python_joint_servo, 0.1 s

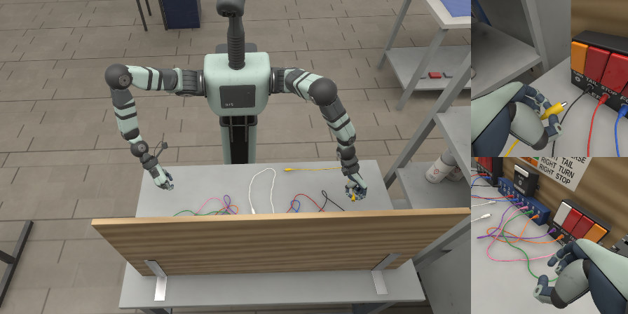R joints 145 39 -28 122 -33 -6 -48, 404 -287 147, -11 41 -91, 97 26 0, 10, tips 14 24 91, 14 55 92, 5 37 62, -8 34 55. L joints 127 10 -36 112 -19 25 65, 500 445 144, 49 -30 -82, -28 -94 18, 1, tips 15 -30 89, 16 -49 91, 5 -38 53, -9 -36 47. Torso joints 829. Base. Camera 1077 -1 1247, -59 -1 -81, 2 100 -3
right.servo_j([2.528, 0.689, -0.481, 2.136, -0.569, -0.113, -0.843])
right.gripper.move(0.010)
right.move_thumb(0.014, 0.024, 0.091)
right.move_index(0.014, 0.055, 0.092)
right.move_middle(0.005, 0.037, 0.062)
right.move_ring(-0.008, 0.034, 0.055)
left.servo_j([2.210, 0.169, -0.632, 1.962, -0.337, 0.431, 1.134])
left.gripper.move(0.001)
left.move_thumb(0.015, -0.030, 0.089)
left.move_index(0.016, -0.049, 0.091)
left.move_middle(0.005, -0.038, 0.053)
left.move_ring(-0.009, -0.036, 0.047)
torso.move(0.829)
base.move(0.000, 0.000, 0.000)

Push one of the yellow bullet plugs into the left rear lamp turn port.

right.servo_j([2.530, 0.689, -0.483, 2.138, -0.570, -0.113, -0.844])
left.servo_j([2.043, 0.211, -0.527, 1.722, -0.130, 0.321, 1.448])
left.gripper.move(0.000)
left.move_thumb(0.018, -0.046, 0.079)
left.move_index(0.020, -0.032, 0.080)
